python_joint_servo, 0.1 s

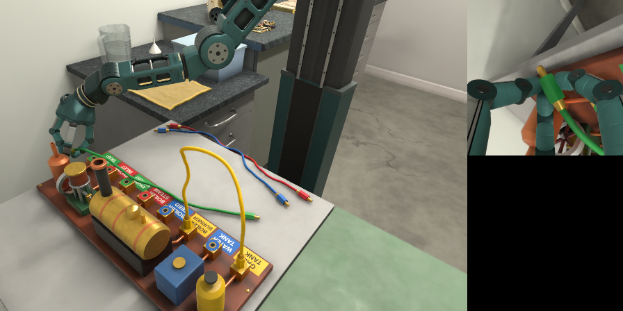R joints 31 32 50 -18 -26 -129, 618 -296 61, 48 3 -88, -43 88 -21, 9, tips 0 -12 148, 16 9 152, -7 4 147. Torso joints 833. Base. Camera 806 468 581, -59 -53 -61, -69 72 5
arm.servo_j([0.544, 0.555, 0.881, -0.306, -0.460, -2.246])
arm.gripper.move(0.009)
arm.move_thumb(0.000, -0.012, 0.148)
arm.move_index(0.016, 0.009, 0.152)
arm.move_middle(-0.007, 0.004, 0.147)
torso.move(0.833)
base.move(0.000, 0.000, 0.000)

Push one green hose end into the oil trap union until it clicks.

arm.servo_j([0.523, 0.471, 1.135, -0.320, -0.610, -2.335])
arm.gripper.move(0.013)
arm.move_thumb(0.002, 0.008, 0.135)
arm.move_index(-0.019, -0.015, 0.119)
arm.move_middle(0.012, -0.002, 0.136)
